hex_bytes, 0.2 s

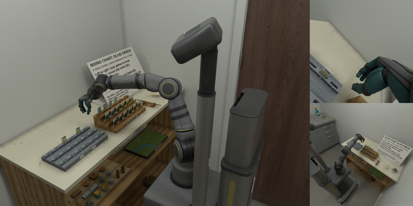R -365 613 1099, -9 99 5, -84 -11 52, 16, tips 13 25 105, 18 53 106, 3 54 105. Base. Camera 1535, -1 46 89, 100 3 0

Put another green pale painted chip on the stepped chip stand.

9667FC8817F48017F0CCB800800800800800800800800800800800800
